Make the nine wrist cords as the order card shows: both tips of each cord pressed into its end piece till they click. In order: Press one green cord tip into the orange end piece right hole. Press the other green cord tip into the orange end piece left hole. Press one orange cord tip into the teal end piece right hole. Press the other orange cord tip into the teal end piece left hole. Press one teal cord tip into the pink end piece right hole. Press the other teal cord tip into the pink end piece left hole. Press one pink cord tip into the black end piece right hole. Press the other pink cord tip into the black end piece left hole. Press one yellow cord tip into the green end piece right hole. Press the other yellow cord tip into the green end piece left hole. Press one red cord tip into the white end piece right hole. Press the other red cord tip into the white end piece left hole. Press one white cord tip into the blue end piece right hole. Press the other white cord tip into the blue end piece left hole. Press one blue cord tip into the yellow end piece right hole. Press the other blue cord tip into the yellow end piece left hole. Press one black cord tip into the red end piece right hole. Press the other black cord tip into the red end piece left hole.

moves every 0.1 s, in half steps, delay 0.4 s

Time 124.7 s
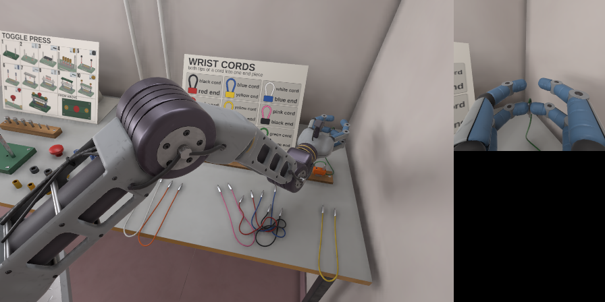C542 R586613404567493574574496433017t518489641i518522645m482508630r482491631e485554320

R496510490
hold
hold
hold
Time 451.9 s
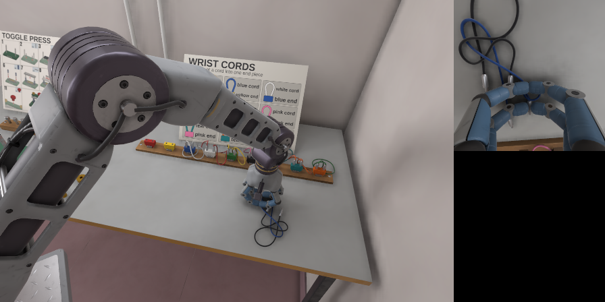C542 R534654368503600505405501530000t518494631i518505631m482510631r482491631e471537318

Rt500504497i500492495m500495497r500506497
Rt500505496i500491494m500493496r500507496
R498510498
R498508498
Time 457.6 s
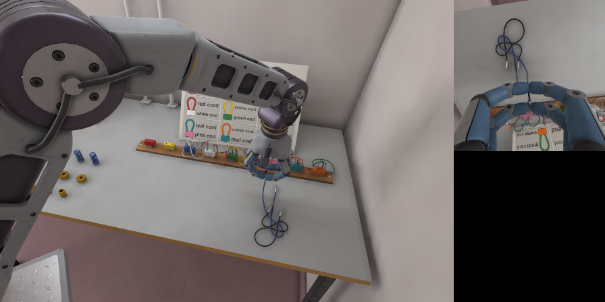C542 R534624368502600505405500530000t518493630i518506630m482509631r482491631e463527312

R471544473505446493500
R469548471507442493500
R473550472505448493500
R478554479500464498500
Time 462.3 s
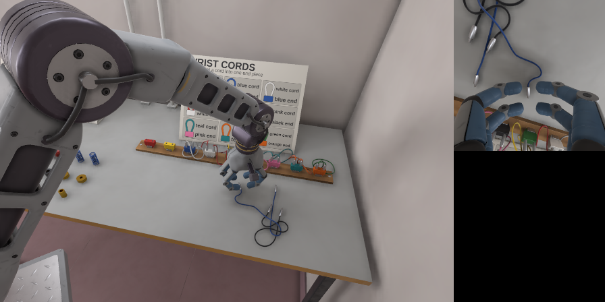C542 R519642376499600506403501477019t518482631i518518631m482518630r482483630e461529318

R499486504
R500496502
hold
hold
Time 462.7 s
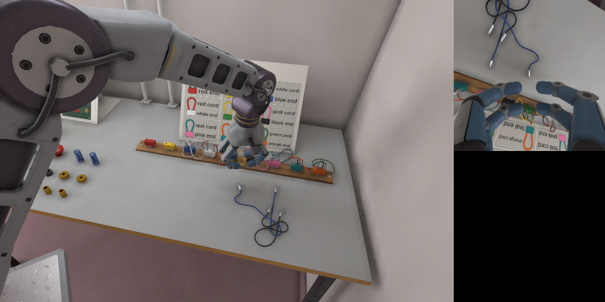C542 R518625380499600505403501478019t518482631i518518631m482518630r482483630e456526317

hold
hold
hold
hold
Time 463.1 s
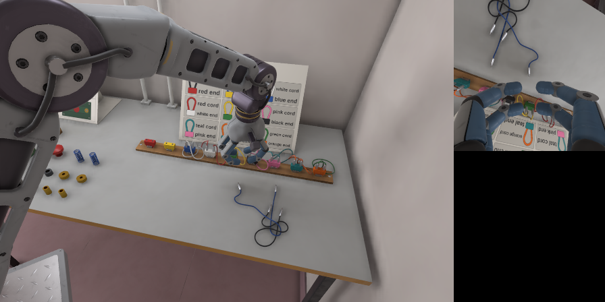C542 R518623381499600505403500477019t518482631i518518631m482518630r482483630e456525316

hold
hold
hold
hold
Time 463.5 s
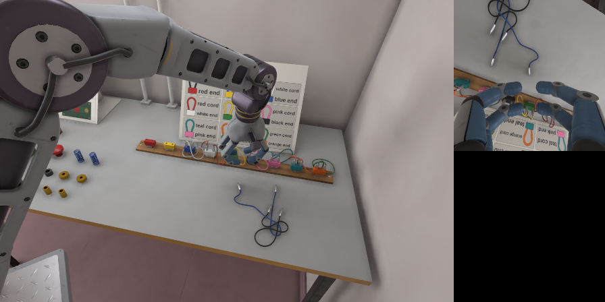C542 R518623381499600505403500477019t518482631i518518631m482518630r482483630e456525316

hold
hold
hold
hold
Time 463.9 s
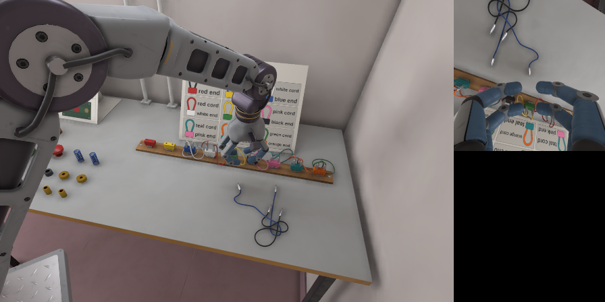C542 R518624381499600505403500477019t518482631i518518631m482518630r482483630e456525316

hold
hold
hold
hold
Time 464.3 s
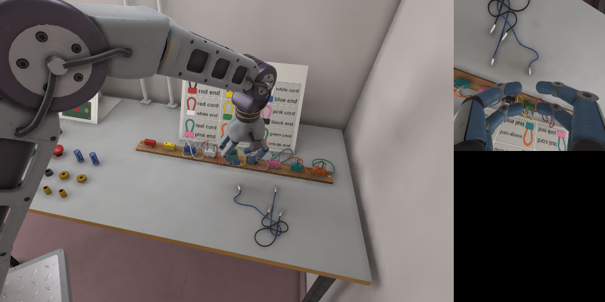C542 R518623381499600505403500477019t518482631i518518631m482518630r482483630e456525316

hold
hold
hold
R499514496502510498500
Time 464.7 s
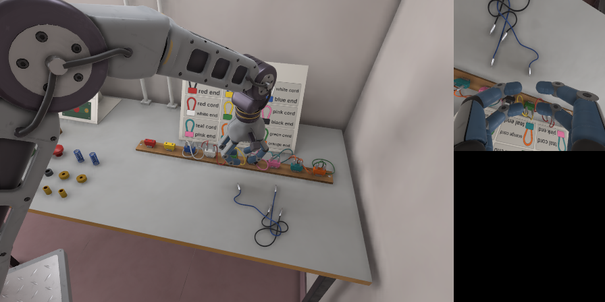C542 R518623381499600505403500477019t518482631i518518631m482518630r482483630e456525316

R498530490502522498500
R499560480504540497500
R500584474506548497500
R498600474502542500500
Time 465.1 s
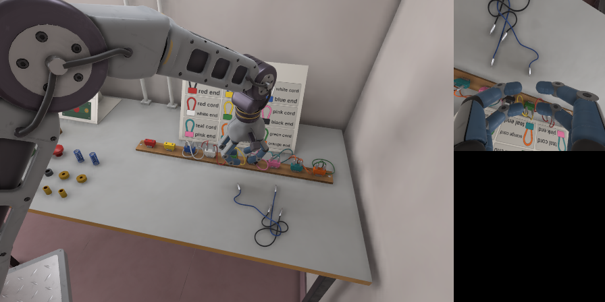C542 R518623381499600505403500477019t518482631i518518631m482518630r482483630e456525316

R498598478496530503500
R500576488495516505500
R501550494
R500532500498500502500
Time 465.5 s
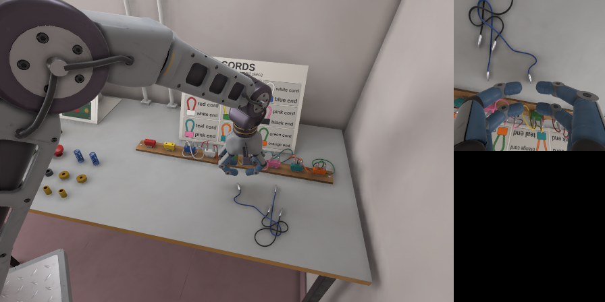C542 R518634377502600508400502501019t518482631i518518631m482518630r482483630e457526316

R500528500
R500524500
R500520500
hold
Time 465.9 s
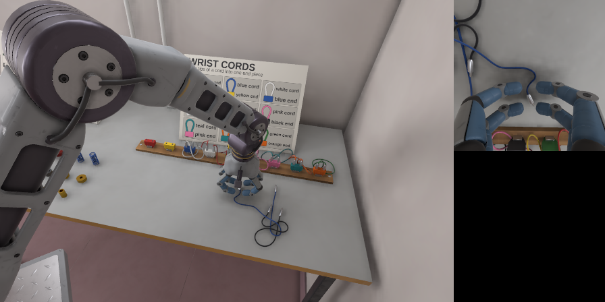C542 R518650374501600506401500515019t518482631i518518631m482518630r482483630e462531320

R498510500
hold
hold
Rt500502501i500498501m500497500r500503500
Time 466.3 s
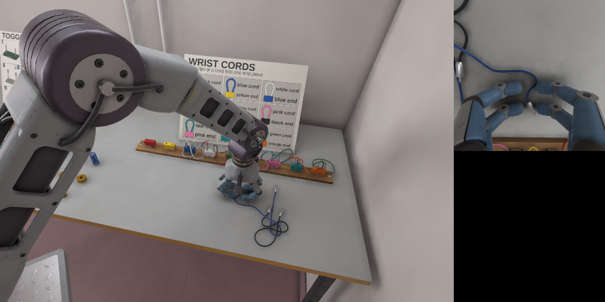C542 R518655374500600505401500515018t518483630i518517630m482518630r482483630e464533321

Rt500504501i500496501m500495500r500505500
hold
Rt500503501i500496501m500495500r500505500
Rt500502501i500496501m500495500r500505500
Rt500502501r500505500
Rt500502501i500496501m500495500r500505500
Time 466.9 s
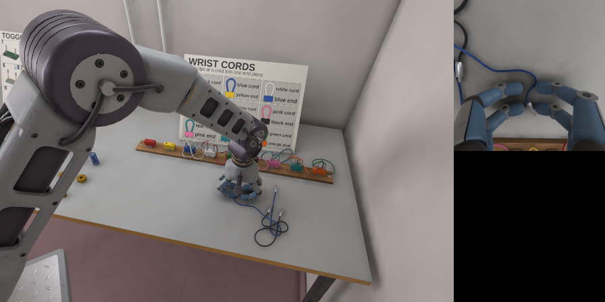C542 R518655374501600504401500515015t518484629i518516629m482516630r482485630e464533322

Rt500503501i500496501m500501500r500499500
Rt500503501
Rt500503501i500496501
Rt500503501i500496501
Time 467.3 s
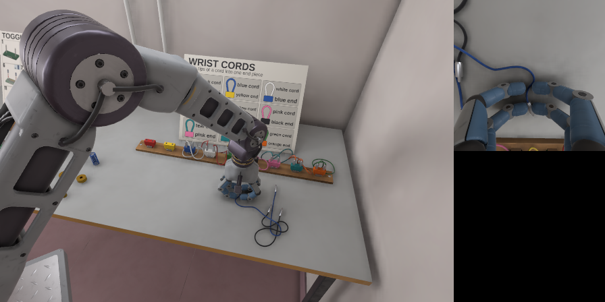C542 R518655374501600505401500515007t518488629i518511629m482511631r482490631e464533322

Rt500503501
Rt500503501i500496501
hold
Rt500499500i500499500m500499499r500501499
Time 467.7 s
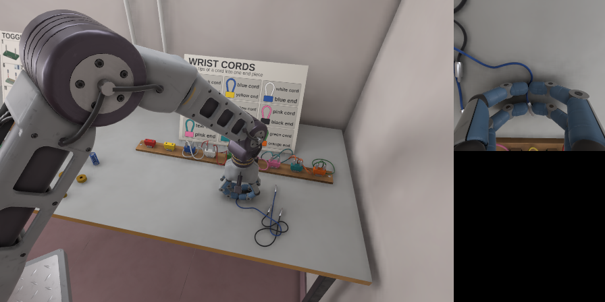C542 R518655375500600505401500515000t518492629i518507629m482511631r482489630e464533322

Rt500501499i500496498m500495498r500504498
Rt500503498i500494497m500493497r500507497
Rt500503499i500495498m500495498r500505498
R500506498r500505498
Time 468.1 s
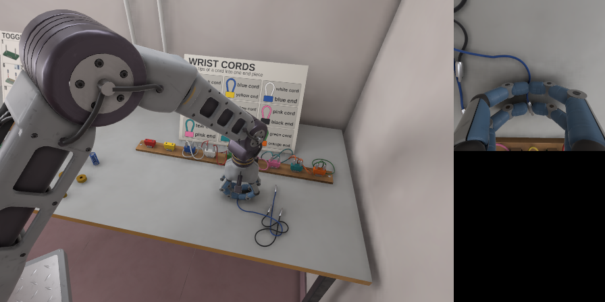C542 R518654374500600504401500515000t518493630i518506630m482512631r482489630e464533322

R500500498i500494498m500495498
R500496500
R500490500
R500490500t500504498m500495497r500505497
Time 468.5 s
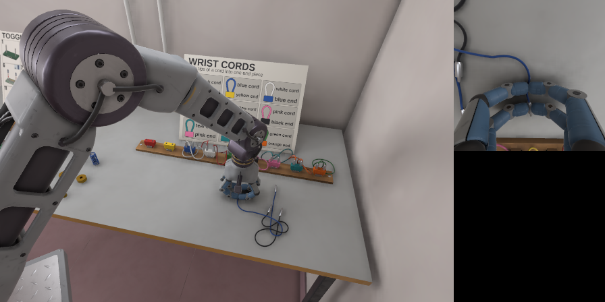C542 R518655375500600504401500515000t518492629i518506629m482510630r482491630e464533322

R500492500
hold
Rr500506497
hold
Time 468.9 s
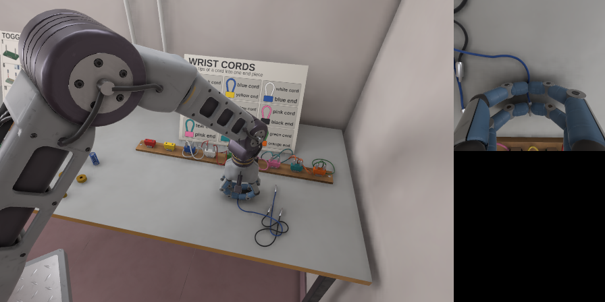C542 R518654374500600505401500515000t518492630i518505630m482509630r482491630e463533321

Rt500506496i500491494m500492495r500509495
R500492500t500509494i500487491m500487492r500513492
R500482500t500510494i500486491r500514492
R500474500t500510493i500485490m500486491r500514491
R500472500t500511493i500484489m500485491r500515491
